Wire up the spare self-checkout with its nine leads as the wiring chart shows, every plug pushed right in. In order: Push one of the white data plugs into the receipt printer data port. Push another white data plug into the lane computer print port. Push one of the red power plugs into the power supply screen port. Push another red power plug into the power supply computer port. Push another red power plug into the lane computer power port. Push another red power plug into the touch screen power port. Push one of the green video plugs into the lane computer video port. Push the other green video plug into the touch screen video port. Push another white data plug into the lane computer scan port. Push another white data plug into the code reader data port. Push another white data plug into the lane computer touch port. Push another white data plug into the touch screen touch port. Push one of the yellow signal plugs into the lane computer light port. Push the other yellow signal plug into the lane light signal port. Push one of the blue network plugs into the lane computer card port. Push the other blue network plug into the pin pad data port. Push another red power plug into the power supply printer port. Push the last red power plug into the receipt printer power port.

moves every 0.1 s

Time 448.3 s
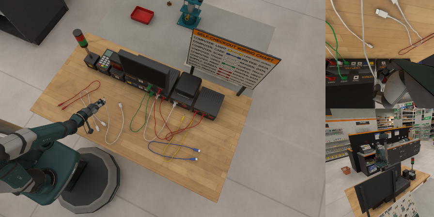C569 R422762362582484556475578558004t518532607i520558608m506545563e355676273

R492524505482498510500
R493524504483498510500
R493525504483498510500
R494525503483498510500
R494525503482498510500
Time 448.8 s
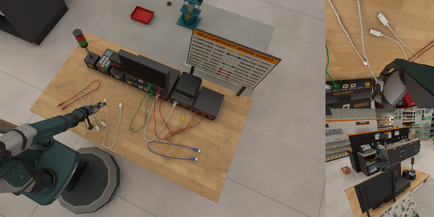C569 R418777364579516559460586531004t518532607i520558608m506545563e356676275

R494524503482498510500
R493525504483498510500
R493525504483498510500
R494525503483498509500t501512493i502484490
R494524504483498509500t501511493i502486491m500500499
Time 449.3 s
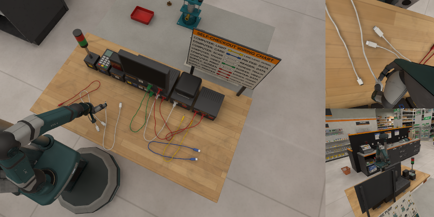C569 R415791365572546552445583503004t518532607i519558608m506545563e360680284

R494524511486498508500t500506496i501489494m500501499
R494523519489499507500t500505497i501491495
R494519524494499505500
R495514525498500503500
R496511518
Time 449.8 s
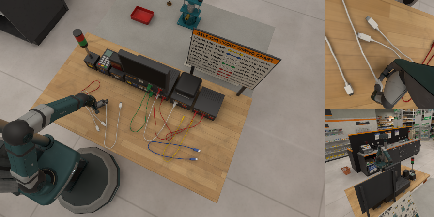C569 R412801375567559545437577491005t518532607i518558608m506546562e365687298

R497509511500500501500
R498506505
hold
hold
R500499499
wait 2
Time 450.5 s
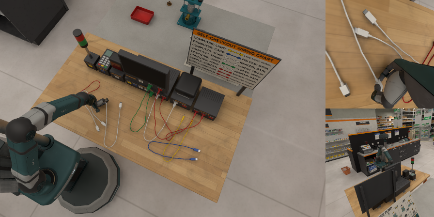C569 R412803377566560545437577491005t518532608i518558608m506546562e366689300

hold
Rt499505496m500499501
R500499500
hold
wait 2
Rt499503498i501495497
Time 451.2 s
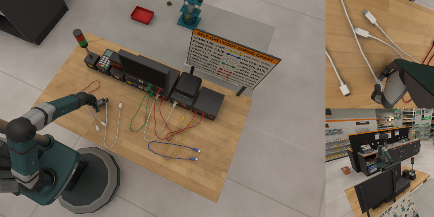C569 R412803377566560545437577491005t518532607i518558608m506545563e366689300

Rt501500500i500499500
Rt500498500i500502500
Rt500495502i499504500
Rt499491500i499510499m500499503
Rt499492500i499510499m500500506
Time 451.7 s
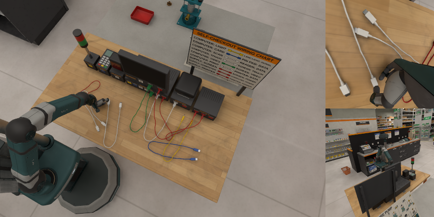C569 R412803377566559546437577491014t518525608i518564607m506544564e366689300

Rt499498498i499506500m500500506
Ri499505501m500500506
Rm500500505
Ri499505501m500499505
hold
